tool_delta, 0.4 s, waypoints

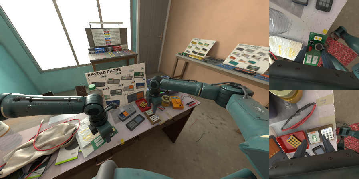R 117 469 426, -1 100 0, 43 0 -90, 51. L -142 438 223, 0 100 -1, 68 -1 -74, 49. Base. Head -14 36. Camera 530, 0 59 81, 100 0 0

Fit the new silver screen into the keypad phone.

R497498516500500498494 L500500500500500500495 B500500500
